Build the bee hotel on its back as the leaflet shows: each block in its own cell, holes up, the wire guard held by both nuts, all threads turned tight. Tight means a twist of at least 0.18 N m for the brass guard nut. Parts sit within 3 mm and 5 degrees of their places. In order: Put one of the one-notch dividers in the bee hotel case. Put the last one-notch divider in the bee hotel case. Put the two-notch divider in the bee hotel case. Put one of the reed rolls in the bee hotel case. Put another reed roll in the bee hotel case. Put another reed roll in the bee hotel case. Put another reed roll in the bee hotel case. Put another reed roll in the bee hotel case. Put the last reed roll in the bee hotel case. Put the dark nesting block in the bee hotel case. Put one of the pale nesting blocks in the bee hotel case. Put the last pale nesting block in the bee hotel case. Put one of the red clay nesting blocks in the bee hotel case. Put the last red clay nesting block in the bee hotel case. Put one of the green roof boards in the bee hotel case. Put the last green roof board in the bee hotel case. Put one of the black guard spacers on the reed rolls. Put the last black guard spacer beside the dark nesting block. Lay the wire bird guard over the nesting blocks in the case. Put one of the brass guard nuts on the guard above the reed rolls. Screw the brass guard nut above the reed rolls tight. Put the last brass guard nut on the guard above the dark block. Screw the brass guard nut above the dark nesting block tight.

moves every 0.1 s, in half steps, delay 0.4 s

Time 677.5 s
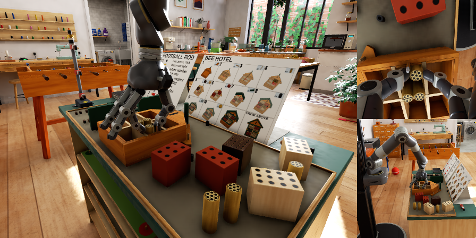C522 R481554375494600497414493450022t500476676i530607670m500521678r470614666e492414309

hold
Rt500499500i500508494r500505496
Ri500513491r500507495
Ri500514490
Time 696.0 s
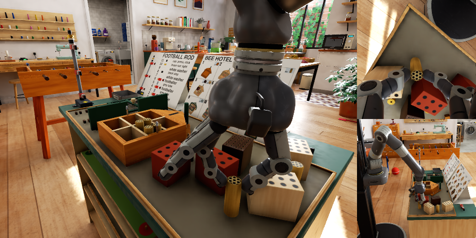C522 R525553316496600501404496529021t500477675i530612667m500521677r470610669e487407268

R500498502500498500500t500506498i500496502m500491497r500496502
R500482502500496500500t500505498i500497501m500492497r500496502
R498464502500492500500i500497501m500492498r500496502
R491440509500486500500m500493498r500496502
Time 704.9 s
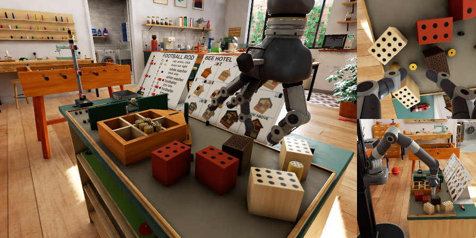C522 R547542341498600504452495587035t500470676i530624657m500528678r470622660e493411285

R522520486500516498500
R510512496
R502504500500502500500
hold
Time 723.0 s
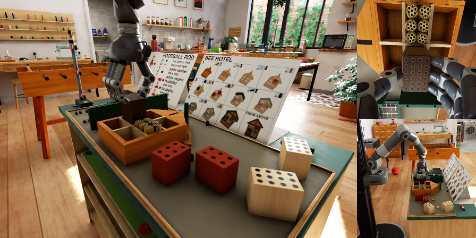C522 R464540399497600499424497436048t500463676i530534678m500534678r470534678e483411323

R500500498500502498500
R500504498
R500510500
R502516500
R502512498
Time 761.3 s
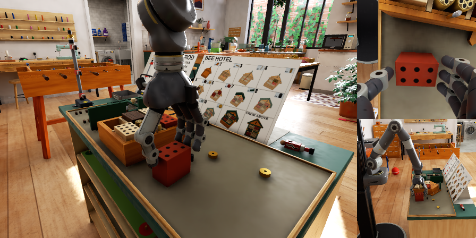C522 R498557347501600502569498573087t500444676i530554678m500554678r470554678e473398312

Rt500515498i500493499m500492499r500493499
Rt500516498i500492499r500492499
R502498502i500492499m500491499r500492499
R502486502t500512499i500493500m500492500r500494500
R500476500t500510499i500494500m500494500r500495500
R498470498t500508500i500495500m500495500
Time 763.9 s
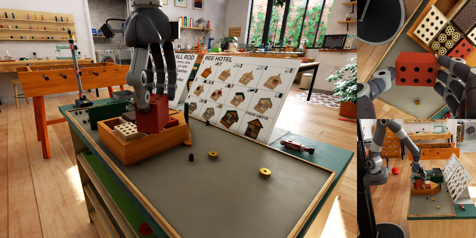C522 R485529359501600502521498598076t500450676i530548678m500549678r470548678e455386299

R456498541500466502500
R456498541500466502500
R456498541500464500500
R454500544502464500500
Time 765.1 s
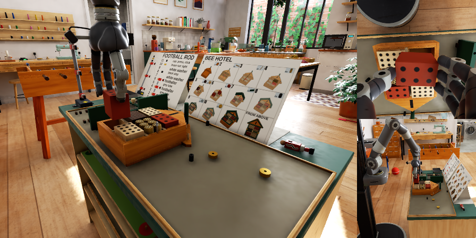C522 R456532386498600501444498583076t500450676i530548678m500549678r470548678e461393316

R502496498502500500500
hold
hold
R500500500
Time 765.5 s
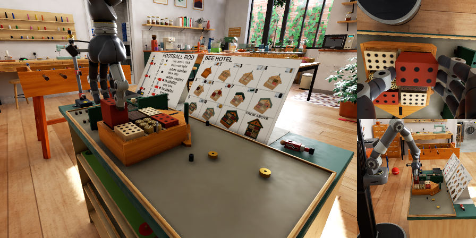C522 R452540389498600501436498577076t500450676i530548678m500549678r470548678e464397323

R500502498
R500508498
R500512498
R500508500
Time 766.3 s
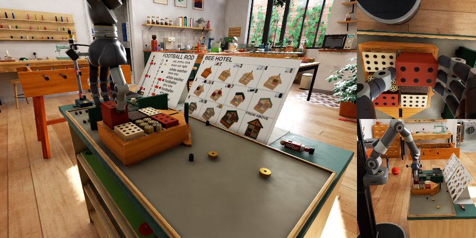C522 R452542389498600501436498576076t500450676i530548678m500549678r470548678e465398324

R500524500
R498528500
R500524500
R500518500t500506500i500497500m500497500r500497500
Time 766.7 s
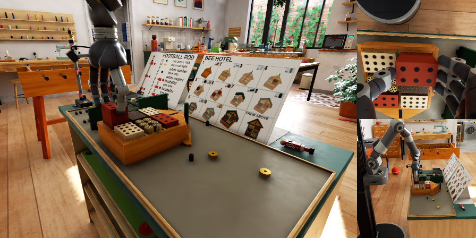C522 R453543389498600502436498577076t500450676i530548678m500549678r470548678e465398324

R500508500t500502500i500499500m500499500r500499500
Rt500499500i500501500m500501500r500501500
Rt500498500i500502500m500502500r500502500
Rt500497500i500504500m500503500r500504500
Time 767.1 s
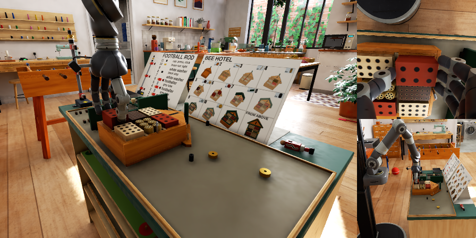C522 R452549389498600501436498576076t500450676i530548678m500549678r470548678e466402328

R500500498t500496500i500505500m500504500r500505500
hold
hold
hold
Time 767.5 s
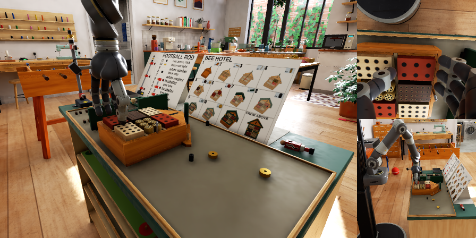C522 R452550389498600502436498577078t500448676i530549678m500550678r470549678e466402329

hold
R498486502t500508500i500492500m500492500r500492500
R495472509t500512500i500488500m500488500r500488500
R486464528i500488500m500488500r500488500
R477464548t500512500i500488500m500488500r500488500
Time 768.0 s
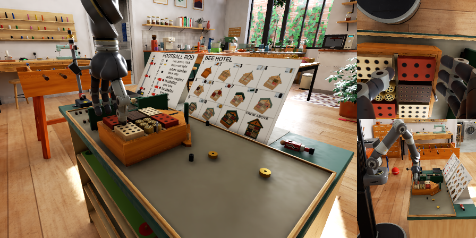C522 R452550389498600502436498577085t500445676i530553678m500553678r470553678e466402329

R468472568502500502500t500512500i500488500m500488500r500488500
R464484577t500512500i500487500m500487500r500487500
R460494579t500513499i500487499m500487499r500487499
R460500581502500502500t500504499i500498499m500497499r500498499e496536551
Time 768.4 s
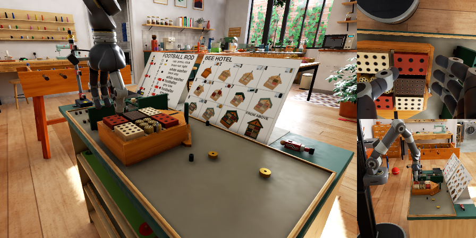C522 R451545392498600502436497576066t500454676i530543678m500543679r470544679e465400328

R464506577t500511497i500494498m500494498r500494498e498536549
R468508566t500502500i500500501m500499500r500499500
R475512548t500508498i500495499m500495499r500495499
R486514528t500500501i500499501m500499501r500499501
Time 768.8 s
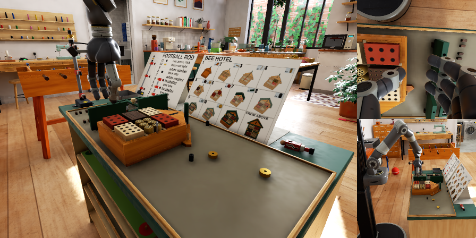C522 R443541408497600502436496576039t500467676i530529678m500529678r470529678e462404336

R496508511t500504499i500497499m500498500r500498500
R498500502504500501500t500511497i500494499m500495499r500495499
Rt500501500i500499500m500499500r500499500
Rt500504500i500497500m500497500r500497500
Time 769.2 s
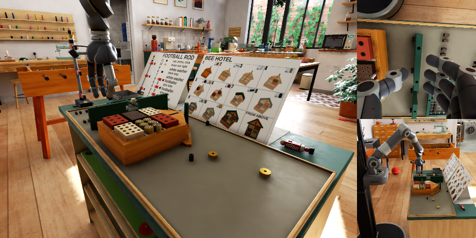C522 R435543423497600503436496576027t500474675i530525678m500524677r470525677e461412347

R502502500500500500500t500496502i500500501m500500501r500500501
R502512500t500499501i500500501m500501500r500501500
R500526500t500497502i500501501m500501501r500501501
R500538500t500498501r500500501
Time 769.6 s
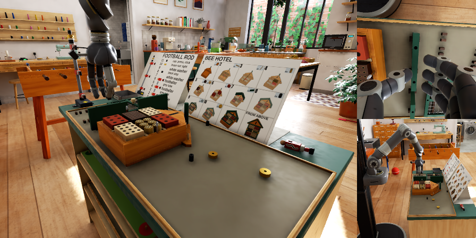C522 R435543424496600505436494576019t500479674i530522677m500522677r470522677e461413348

R502546498
R502540498r500499500
R500530500
R500514500
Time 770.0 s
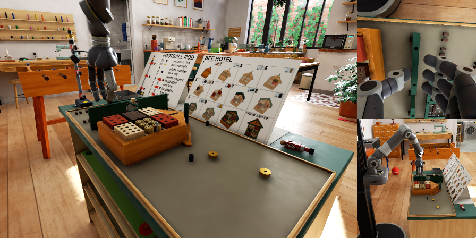C522 R435548424496600504436494576022t500477675i530522678m500522678r470523678e461414349

hold
hold
R500500500t500504500i500495500m500495500r500495500
Ri500494500m500494500r500494500
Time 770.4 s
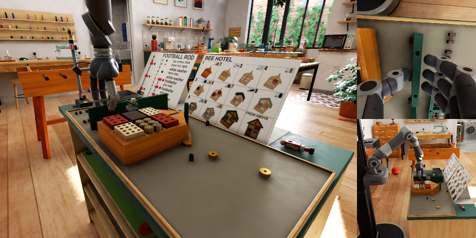C522 R435556424496600504436494577023t500476676i530522678m500522678r470522678e461419353

Rt500505501i500494500m500494500r500494500
Rt500505500i500495499m500495499r500496499
Rt500502499i500498499m500498499
Rt500506497i500496498m500496498r500496498
R500498500t500510496i500494498m500494498r500494498
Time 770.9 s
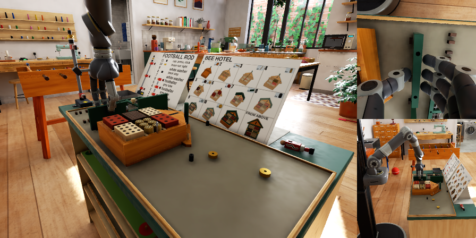C522 R435556424496600504436494577017t500479676i530519678m500519679r470518678e461419353

R500492500t500511496
R500484500t500511495m500494498r500494498
R500474498
R500470498t500511496i500494498
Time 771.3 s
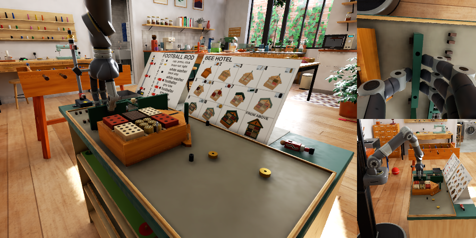C522 R435556424496600504436494576011t500481676i530515678m500515678r470515678e461419353

R500472500t500510496
R500480500
hold
hold
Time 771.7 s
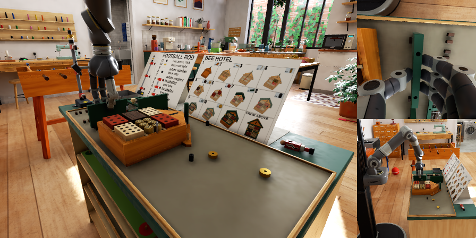C522 R435553424496600505436494576009t500482675i530515678m500515678r470515678e461417351

hold
R502482500500506500500
R508464501500512500500
R524450500502520500500
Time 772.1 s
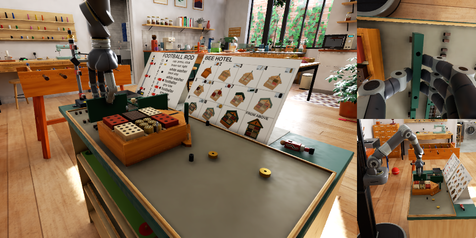C522 R435548424496600505436494576009t500482675i530515678m500515678r470515678e461415350

R543444501502528500500
R559454501500534502500
R569470503500536502500
R574484505500536500500e520500483
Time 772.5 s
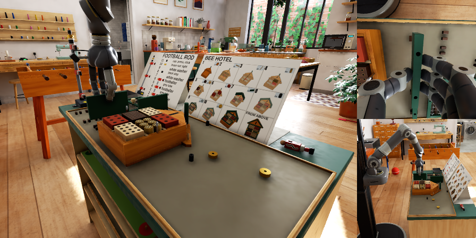C522 R436544424497600505439494579009t500482675i530515678m500515678r470515678e460413348

R571490503500534500500e520504487
R571496501500534500500
R573498503502536500500
R573502503502536500500
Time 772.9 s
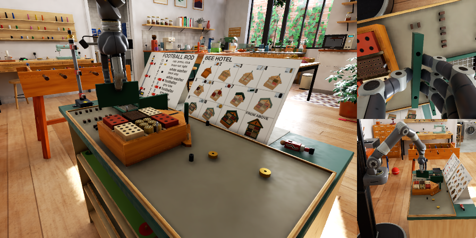C522 R448535425497600507461493592009t500482675i530515678m500515678r470515678e461407341

R576502504502534500500
R580504504502534500500
R582510503502534500500
R563534502500526500500
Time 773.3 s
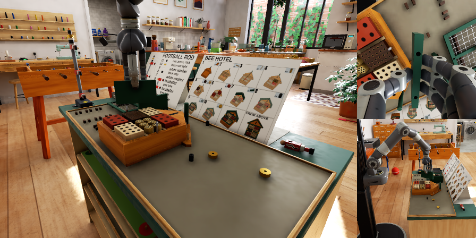C522 R464533426499600508487492599009t500482675i530515678m500515678r470515678e465408339

R543556501500518500500
R520556501502510498500
R504540501502502498500
R498520500
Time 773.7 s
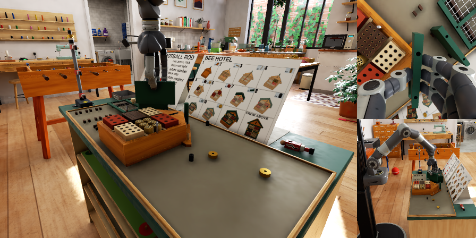C522 R482535427501600509514491599009t500482675i530515678m500515678r470515678e470411339

hold
hold
hold
hold
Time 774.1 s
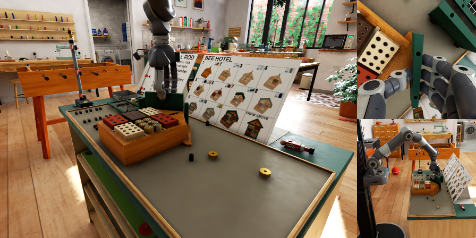C522 R488545427502600508523491597009t500482675i530515678m500515678r470515678e473418343

R501500494
R500500490
R501500492
R499504496
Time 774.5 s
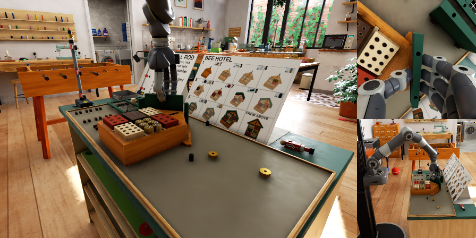C522 R488547427502600509522491597009t500482675i530515678m500515678r470515678e473418343

R500510498
R500514500
R500510500
hold
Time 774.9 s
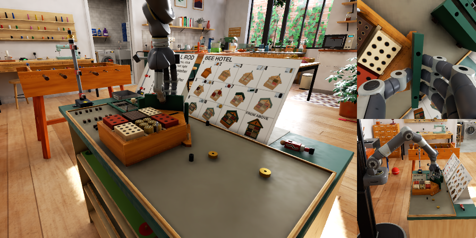C522 R488547426502600509522491597009t500482675i530515678m500515678r470515678e473417343

hold
R500506500
R500514500
R500516500
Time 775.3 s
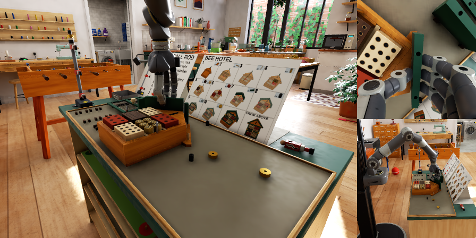C522 R488549426502600509522491597009t500482675i530515678m500515678r470515678e473419343

R500514500t500507498i500495499m500495499r500495499
Rt500502499i500498499m500498499r500498499
R500502500t500499500i500501500m500501500r500501500
Rt500498500i500502500m500502500r500502500
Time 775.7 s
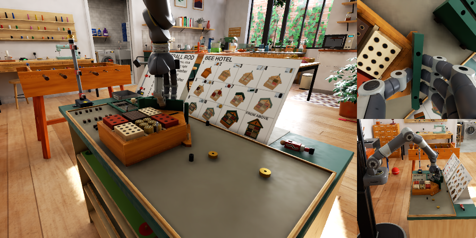C522 R488551425502600509522491597009t500482675i530515678m500515678r470515678e473419344

Rt500497500i500504500m500504500r500504500
Ri500503500
Rt500499500i500503500m500503500r500503500
Ri500502500m500502500r500502500
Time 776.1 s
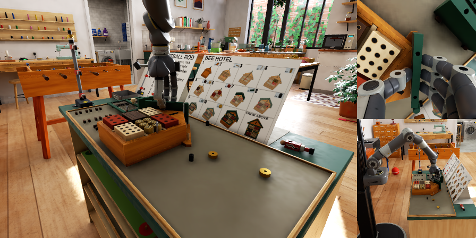C522 R488553426502600509522491597012t500480676i530516678m500516678r470516678e474421345

hold
Rt500499500i500501500m500501500r500501500
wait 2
R500484500t500496500i500504500m500504500r500504500
R500466500500498500500
R497454505500490500500
R494450513500480502500
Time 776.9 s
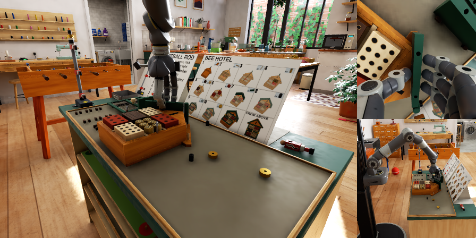C522 R488553426502600509522491597019t500478676i530520678m500520678r470520678e474421345

R490456526498472502500
R485470535498468500500
R480484542498466500500
R481490544498466500500e505526521
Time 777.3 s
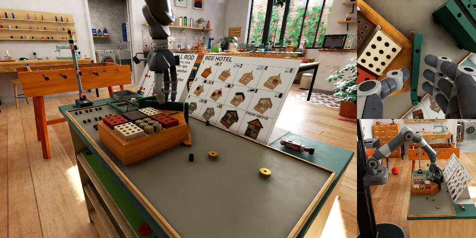C522 R487547426502600509519491598026t500475676i530523678m500524678r470523678e473417343

R481494544500466498500e504528524
R482498541500466498500
R480500540498466500500
R480500542498466500500
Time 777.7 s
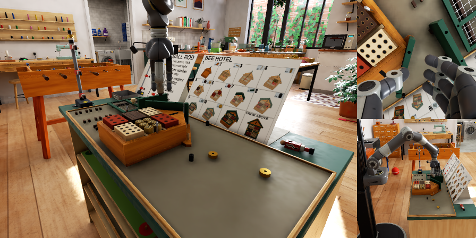C522 R484539433499600508495492600027t500474676i530524678m500524678r470524678e473419344

R481502544500466500500
R481506544500468498500
R480510542500470498500
R482516539500470500500
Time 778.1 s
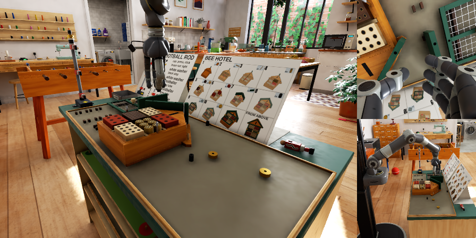C522 R480538441498600507472493596027t500474676i530524678m500524678r470524678e473426350

R488518528500478500500
R494520515500486498500
R497512507
R500502502502498500500
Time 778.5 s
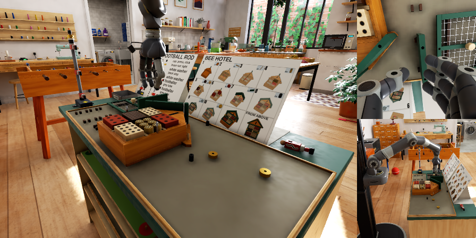C522 R475540452497600505446494584027t500474676i530524678m500524678r470524678e470434357

hold
hold
R500512500
R500526500t500503499i500498499m500498499r500498499
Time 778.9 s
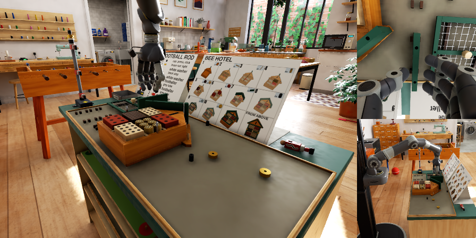C522 R473544456497600503436495577027t500474676i530524678m500524678r470524678e468440362

R500540500t500502500i500498500m500498500r500498500
R500546498t500504499i500498500m500498500r500498500
R500542498t500508498i500496499m500496499r500496499
R500530500t500499500i500501500m500501500r500501500
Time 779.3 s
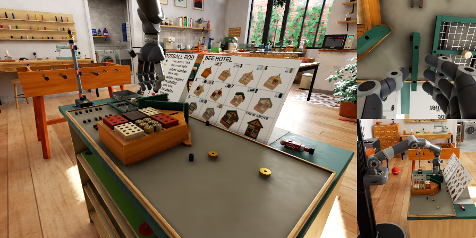C522 R473544456497600504436494576027t500474676i530524678m500524678r470524678e469440361

R500516500t500502500i500498500m500498500r500499500
Rt500497502i500501501m500501501r500501501
Rt500498501
R500498500t500502501i500497500m500497500r500497500
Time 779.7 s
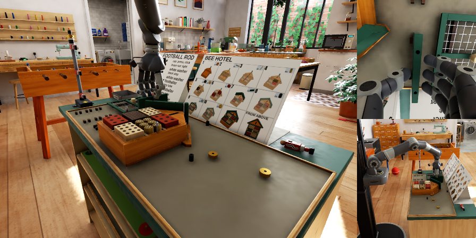C522 R473554456496600504436495576020t500478675i530522678m500522678r470522678e469445363

Rt500505500i500495500m500495500r500495500
Ri500495500m500495500r500495500
Rt500505500i500495500m500495500r500495500
Rt500502500i500499500m500499500r500499500
